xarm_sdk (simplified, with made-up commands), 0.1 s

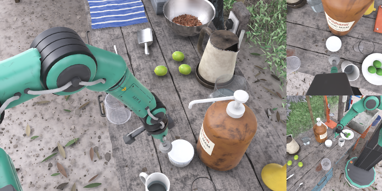R 67 -517 148, 0 -24 -97, -100 -1 0, 40. Camera -313 -205 1039, 53 -32 -79, -51 -86 0
arm.set_servo_cartesian([67.4, -517.0, 147.8, -180.0, -14.1, -89.4])
arm.set_gripper_position(850)

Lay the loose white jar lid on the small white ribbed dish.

arm.set_servo_cartesian([67.5, -512.2, 152.3, -180.0, -13.6, -89.4])
